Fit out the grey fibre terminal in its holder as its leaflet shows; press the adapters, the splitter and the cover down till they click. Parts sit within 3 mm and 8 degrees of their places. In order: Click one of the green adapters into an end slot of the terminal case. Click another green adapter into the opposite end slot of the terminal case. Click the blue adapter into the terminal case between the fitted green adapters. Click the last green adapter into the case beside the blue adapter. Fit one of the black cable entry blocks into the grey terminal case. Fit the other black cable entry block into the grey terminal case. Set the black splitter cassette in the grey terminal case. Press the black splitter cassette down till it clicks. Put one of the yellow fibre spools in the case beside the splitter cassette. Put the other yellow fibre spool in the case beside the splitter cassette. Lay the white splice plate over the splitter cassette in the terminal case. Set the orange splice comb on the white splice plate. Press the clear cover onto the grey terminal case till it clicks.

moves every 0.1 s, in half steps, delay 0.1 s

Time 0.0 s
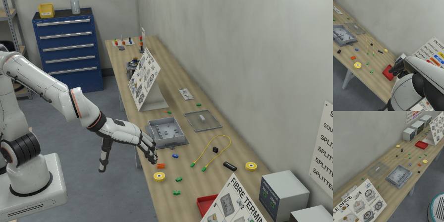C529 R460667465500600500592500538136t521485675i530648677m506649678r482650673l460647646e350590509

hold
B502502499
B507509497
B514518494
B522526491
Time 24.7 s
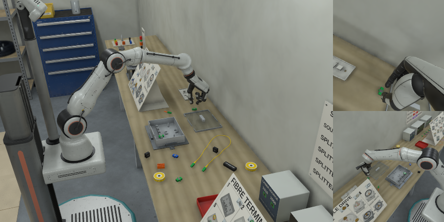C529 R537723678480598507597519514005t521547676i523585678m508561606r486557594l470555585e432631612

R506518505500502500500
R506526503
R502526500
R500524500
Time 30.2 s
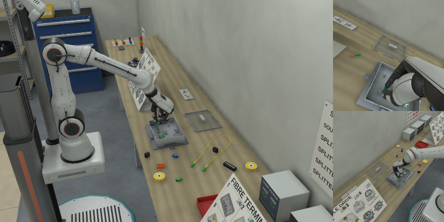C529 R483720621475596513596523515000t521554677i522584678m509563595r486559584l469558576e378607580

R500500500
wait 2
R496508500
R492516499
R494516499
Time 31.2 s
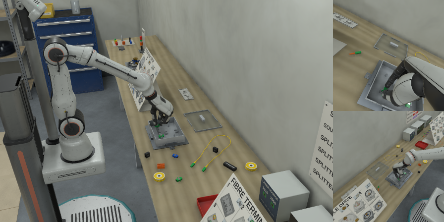C529 R482724622475596512596523515000t521554677i522584678m509563595r486559584l469558576e380607580

R504520500499500510500
R506522501498498516500
R504526500498496520500t503508498i500497499
R502526500498496518500t501509497
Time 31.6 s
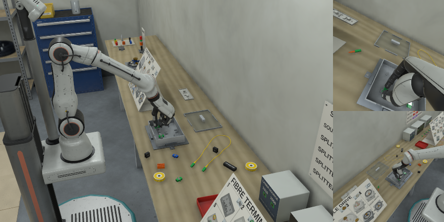C529 R483727622468594512594530516000t521552677i523582677m509563594r486559584l469558576e386607582

R500524500499498514500
R498522502499498508500
hold
R494520499
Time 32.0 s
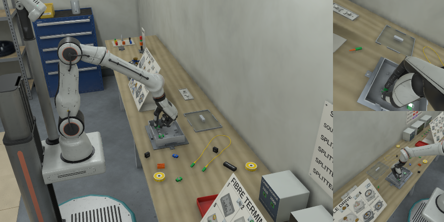C529 R484728622458590510590540517000t521550677i523580677m509563594r486559584l469558576e394608583

Ri500499500
R494518499t500508498
R494512499t500503500
R494506499t500499500i500501500
R494496499t500498500i500502500
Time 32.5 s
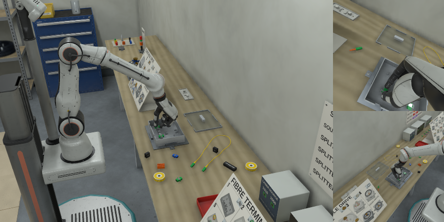C529 R484728622458590510590540518000t521550677i523580677m509563594r486559584l469558576e394608583

R494486499500502500500t500497500i500502500
R497466492500504498500i500502500
R504448480500508496500
R513452451499518494500t500498500i499501500m500499502r500499502l500499502
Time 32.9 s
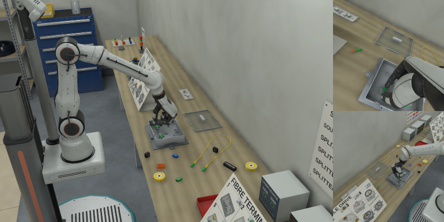C529 R484723621459591511591539516005t521547678i523583677m509563594r486559584l469558576e391608583

R522464424497528494500t500499499m500498505r500500504
R524480410497532494500t500500499i499501501m500498506r500500505l500499502
R526488404497532492500i500502501m500498505r500501505l501500502
R526494404495532491500m499500503r500500503l501500502
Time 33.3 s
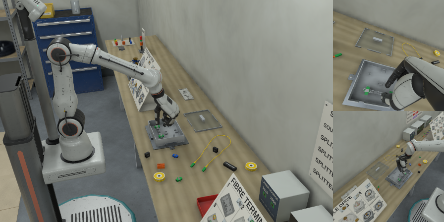C529 R489716605467593518594534495005t521546677i522585678m509561600r486559588l469557578e384607581

R526498406493534491500m499500503r500500503l501500502
R526502404491534491500m500501503l500500502
R526506402491534493500r500499502l500500502
R528512404491534493500m500501502l500500502
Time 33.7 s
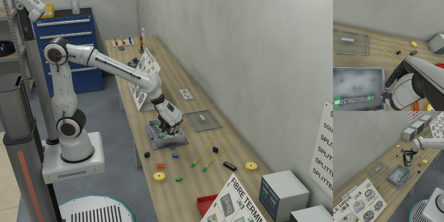C529 R495716584478595522591528470005t521547677i523586678m509561604r486559592l469557581e382607580

R525518410489534493500r500499501l501500502
R522524424491530493500r500499501
R517528437491524493500l501499501
R510526459492516497500l500499501
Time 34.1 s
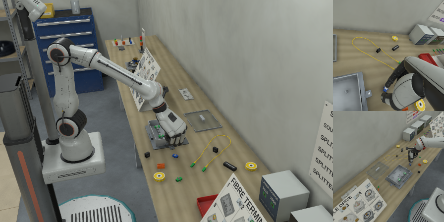C529 R501720566488597522583522449006t521547677i523586678m509561605r486557594l470557583e386607579

R506518477494510497500l500499501
R503508490496506498500
hold
R498500500498500500500
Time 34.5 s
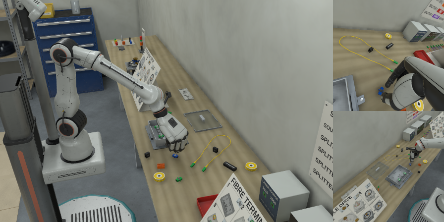C529 R503723561490597520579520442006t521547677i523586678m509561605r486557594l469555584e389608579

hold
hold
hold
R506508501
R512518501
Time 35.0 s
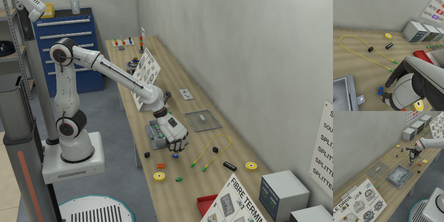C529 R502723561490598520579519442006t521547677i523586678m509561605r486557594l469555584e389608579

R510526501500502500500
R506530501
R502526500
R500518500
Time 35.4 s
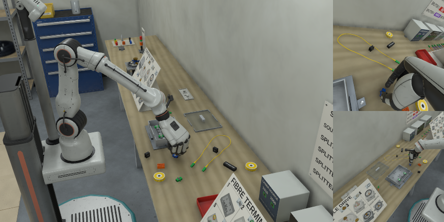C529 R505729562490598520579520442006t521547677i523586678m509561605r486557594l469555584e394608578

R498512500
R498510500
R498506500
hold
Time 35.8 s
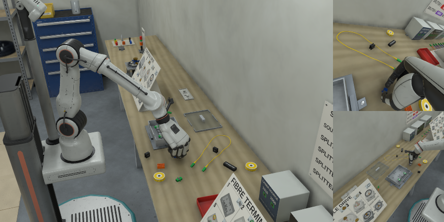C529 R505732562491598520579519442005t521547677i523585678m509561605r486557594l469555584e396608578

Ri499501500
hold
Rt500503500i500498500
Rt500505500i500496500
Rt500505500
Rt500505500i500501500
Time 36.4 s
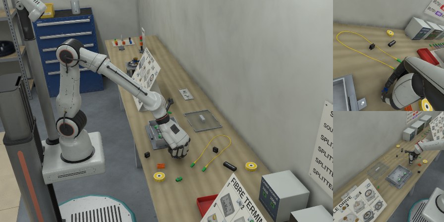C529 R505732562491598520579519442003t521548677i522584678m509561605r486557594l469555584e396608578

Rt500506500
Rt500506500
Rt500507499
Rt500504499i500499500
Rt500507498i500495499m500500497r500501498l501500498
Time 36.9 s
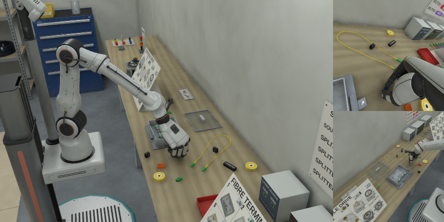C529 R505732562491598520579519442000t521553678i522585678m509562606r486557594l469555584e395608578

Ri501494498m500499495r500500496l501501496
Rt501507498r500500496
Rm500500495r500500496l501501496
Rm500500495r500500496l500501497
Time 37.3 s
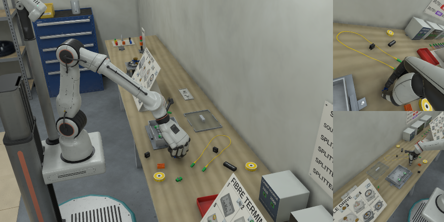C529 R505732562491598520579519442000t521554677i522584678m509561602r486557591l470556581e396608578

hold
Rt500507498m500501497r500501497l500501498
hold
R498494500
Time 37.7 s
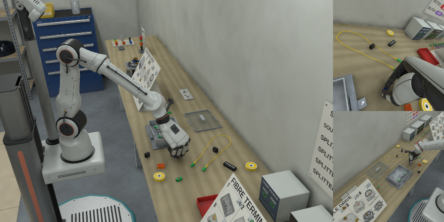C529 R505732562491598520579519442000t521554677i523584678m509562596r486557586l470558577e396608578

R498482500m500500498r499502498
R498462504500498500500
R497450510500494500500
R491446529502484500500
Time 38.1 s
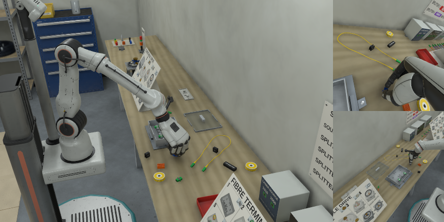C529 R505728562490598520579519442000t520554677i523584678m509563594r486559584l469558576e393608578

R481450550502474500500t503507498i500495499
R475460568504468500500
R470472579506464503500
R469484583506464503500
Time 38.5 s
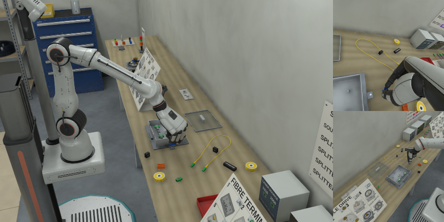C529 R501718572488598518588519457000t521554677i522584678m509563594r486559584l469558576e384607580

R467492587506464503500
R467498589506464503500
R469500587506464503500
R467502587506464503500
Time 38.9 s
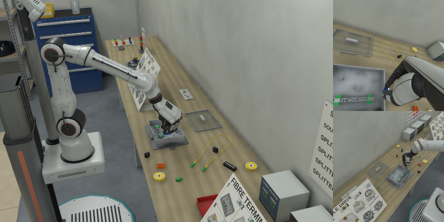C529 R494715591482597516596521482000t521554677i522584678m509563594r486559584l469558576e378607580

R467504583508466503500
R472508574508470503500
R478512560506474503500
R486518539504484502500
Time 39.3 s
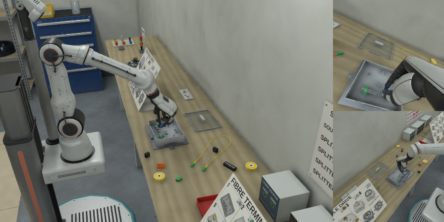C529 R487716608477596513597523508000t521554677i522584678m509563594r486559584l469558576e376607580

R492522517
R496518504
hold
hold
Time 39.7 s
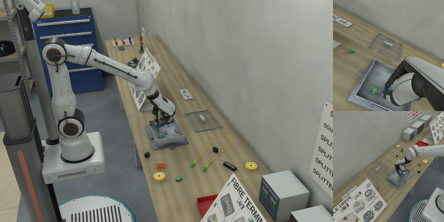C529 R485720614474596511596524515000t521554677i522584678m509563594r486559584l469558576e378607580

hold
R496506500502498500500
R494514501
R496516502
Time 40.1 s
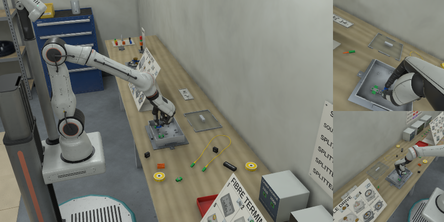C529 R485720614475596512596523515000t521554677i522584678m509563594r486559584l469558576e379607580

R498514500
R500512498
R500514498
R500516500500500504500
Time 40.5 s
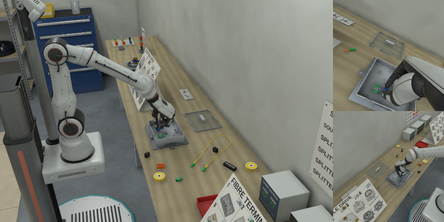C529 R484724614474596513596524516000t521554677i522584678m509563594r486559584l469558576e380607580

R502520500499498510500
R506522501498498516500
R506526501498498520500t501508497
R504524500498496518500
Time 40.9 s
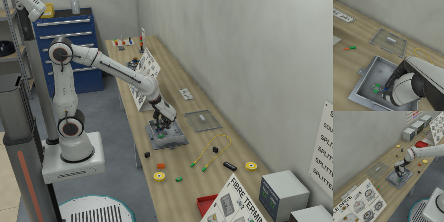C529 R485727614468594512594530517000t521552678i523582677m509562594r486559584l469558576e387607581

R500524500499496514500
R498522500499498508500
hold
hold
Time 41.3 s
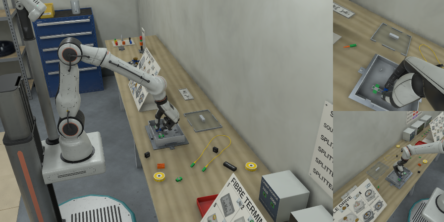C529 R486728614458590510590540518000t522550677i523580677m509562594r486559584l469558576e395608582

R492510501t500509498
R494502501t500503500i500499500
R494494499t500499500i500500499
R496482498t500497500i500500499
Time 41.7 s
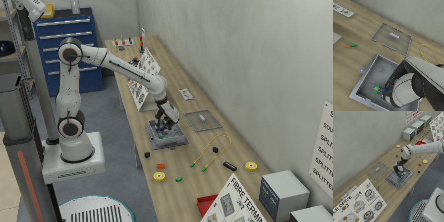C529 R486727614457590510590541518000t522551677i523581677m509562594r486559584l469558576e394608582

R499460488498498498500t500496500i500501500
R505444470498496498500t500496500i500501500
R512450439500494496500t500497500i500502501m500500503r500499503l500499502
R519468412501490494500t500499500r500501504
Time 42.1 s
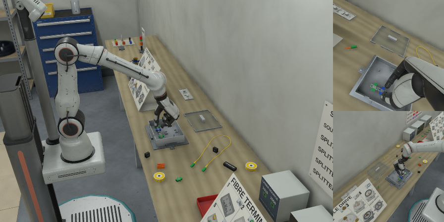C529 R485722612458590509590540519003t522548677i523582677m509563594r486559584l469558576e390608581

R523482398499490494500i499502501m500500503r500501505l500499502
R523490394499490494500m500500503r500500504l500500502
R523496394499488494500t499501499i499501500m500500503r500500503l501500502
R523498396499488494500i500501500m499500503r500499502l501500502
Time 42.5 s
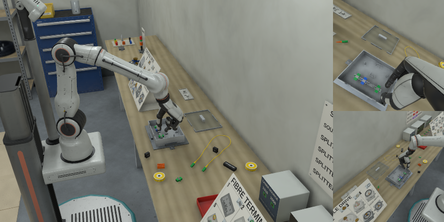C529 R490716593462592507590535525006t522546677i522585678m509562597r486560589l469557579e390608579

R523498398499490494500m499500503r500499502l501500502
R523498396499490494500m500500503l500500502
R521500398499490494500m500500503r500499502l500500502
R521500398499490492500m500500503
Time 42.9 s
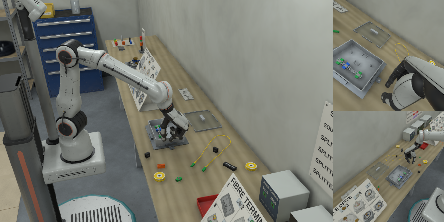C529 R496715567467594504589530533006t521547676i522586678m509562602r486558592l469557582e397609575

R523502396499490492500m500500503r500499501l501499501
R521504398499490494500l501499501
R521508398499490494500l501499501
R521512398499490492500
